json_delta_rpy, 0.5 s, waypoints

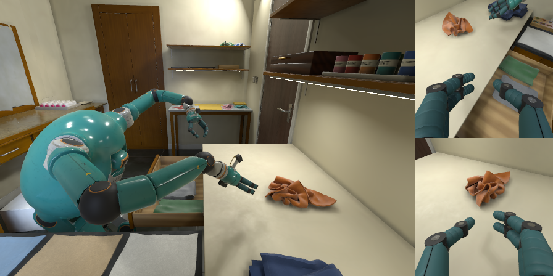R 724 -202 916, 75 30 -59, 43 -90 8, 32, tips 0 -25 145, 12 24 146, -12 24 146. L 538 185 984, 37 -63 -68, -87 -50 0, 32, tips 0 25 145, 12 -24 146, -12 -25 146. Base. Camera 539 -816 1347, 3 93 -36, 100 -3 1

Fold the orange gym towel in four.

{"right": {"position": {"x": 4.2, "y": 6.9, "z": -0.9}, "rotation": {"roll": 3.7, "pitch": 1.3, "yaw": -3.0}, "index": {"index_x": 0.0, "index_y": -0.1, "index_z": 0.1}, "middle": {"middle_x": 0.0, "middle_y": -0.1, "middle_z": 0.0}}, "left": {"position": {"x": 0.0, "y": -0.1, "z": 0.4}, "grip": 0.25, "thumb": {"thumb_x": 0.0, "thumb_y": 0.7, "thumb_z": 0.1}, "index": {"index_x": 0.0, "index_y": 0.2, "index_z": -0.1}, "middle": {"middle_x": 0.0, "middle_y": 0.2, "middle_z": 0.0}}}
